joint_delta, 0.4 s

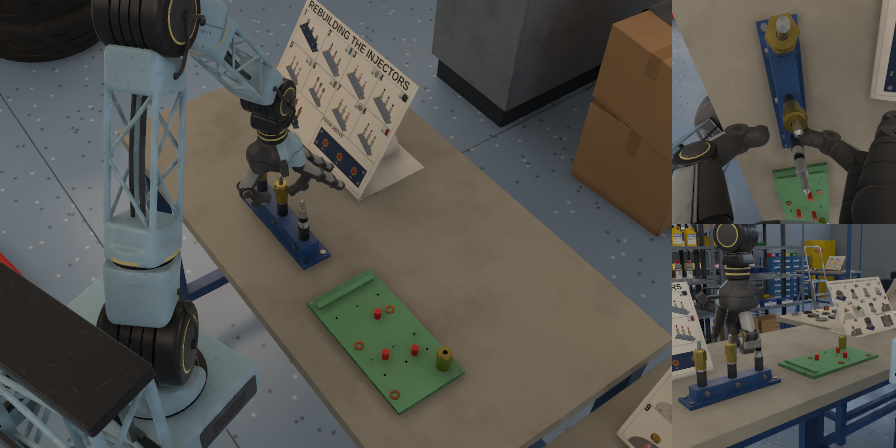R joints -30 24 -15 124 9 32 41, 565 150 117, 3 -2 -100, 85 -53 3, 36, tips 0 -30 158, 30 124 158, 0 29 160, -30 125 157. Torso joints 524. Camera -392 -682 1434, 54 39 -74, 58 -81 0

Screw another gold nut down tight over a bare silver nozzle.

R503518506464496522488499t500501500i500500499m500499500
